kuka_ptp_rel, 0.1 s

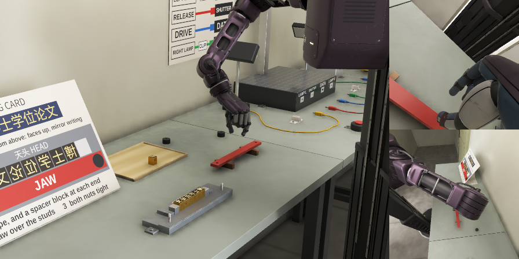R joints 72 78 -124 102 -68 61 47, 218 -335 891, 0 1 -100, -78 63 1, 15, tips 13 20 104, 13 59 105, 5 36 62, -8 34 56, -18 32 50. Torso joints 802. Base. Camera 489 1350 1448, -8 -95 -31, -100 8 3

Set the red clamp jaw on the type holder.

PTP_REL {A1 -0.42, A2 -0.15, A3 -0.07, A4 -0.54, A5 0.21, A6 -0.31, A7 -0.59}
GRIP(14.7)
